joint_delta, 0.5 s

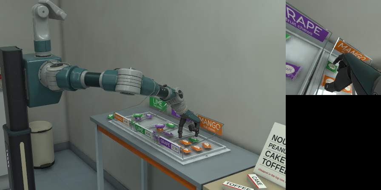R joints 98 62 -120 86 70 -42 48, 610 -368 41, -8 2 -100, 98 -18 -8, 47, tips 15 3 125, 15 88 125, 6 44 74, -10 40 66, -21 39 60. Torso joints 662. Base. Camera -481 -1747 713, 50 82 -26, 85 -52 -1

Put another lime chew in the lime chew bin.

R485488511475455535529483t500512500i500484500m500500498r500500498l500500498 B500500500
